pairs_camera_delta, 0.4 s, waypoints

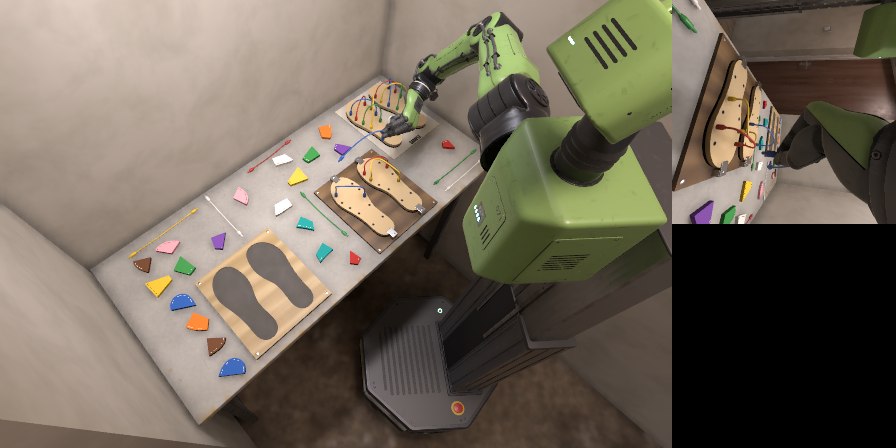R 149 -271 1247, -80 44 41, 13 79 -60, 0, tips 15 38 126, 16 52 126, 6 44 67, -10 41 60. Base. Camera 1105, 1 -49 -87

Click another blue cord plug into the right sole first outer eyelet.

position x=+0 y=+34 z=+43 rotation rx=-0.7 ry=+4.1 rz=+14.8 thumb thumb_x=+0 thumb_y=+10 thumb_z=-2 index index_x=+1 index_y=-7 index_z=-2 middle middle_x=+0 middle_y=+0 middle_z=+0 ring ring_x=+0 ring_y=+0 ring_z=-1 | base forward=+0 left=+0 turn_left=+0.0
